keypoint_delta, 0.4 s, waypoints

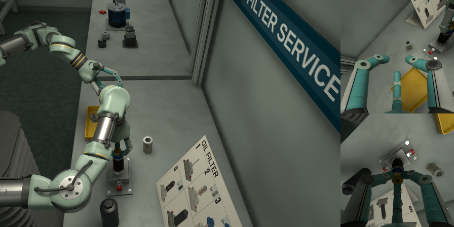R -115 768 607, -1 100 0, 82 1 58, 20, tips 0 -17 145, 15 8 145, -16 9 145. L -155 676 822, 75 64 -15, -19 0 -98, 41, tips 0 29 146, 25 -15 146, -25 -15 146. Base. Camera 931, 7 68 73, 100 -10 0

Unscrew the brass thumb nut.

R501498499530501500470500503t500515493i480489488m520489489 L500500500499500495501500504i500500500m500500500 B500500500
